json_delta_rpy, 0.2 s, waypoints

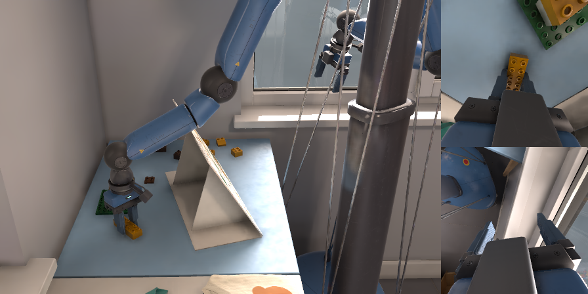R 261 -173 993, 24 6 -97, 97 -7 23, 94. L 169 636 755, 0 0 -100, 21 -98 0, 31. Base. Camera -887 974 1570, 75 -46 -47, -53 -85 -1

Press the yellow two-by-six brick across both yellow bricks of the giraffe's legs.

{"right": {"position": {"x": 0.0, "y": -0.1, "z": 0.0}}, "left": {"position": {"x": 0.0, "y": -0.2, "z": -0.1}, "grip": 0.22}, "base": {"forward": 0.0, "left": 0.1, "turn_left": 0.0}}
